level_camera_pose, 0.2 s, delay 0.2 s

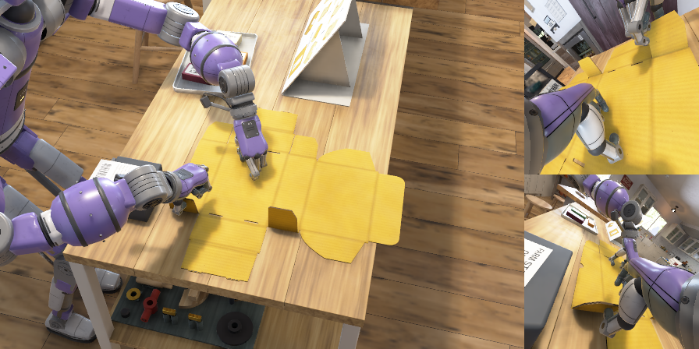R -146 1040 917, 12 98 17, 56 -21 80, 30, tips 16 16 107, 16 78 107, 6 43 74, -10 40 66. L -25 1088 1051, 1 100 0, -38 0 93, 29, tips 16 -16 107, 16 -78 108, 6 -43 74, -10 -41 66. Base. Camera 1088, 1 72 69, 100 -1 0
R464760479512598517556479580030t500500500i500500500m500500500r500500500 L494772513501600500462500593029t500500500i500500500m500500500r500500500 B500500500

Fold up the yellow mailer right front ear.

R467763494512598517556479580030t500501500r500499500 L493775513500600500463500593030t500501501i500500501
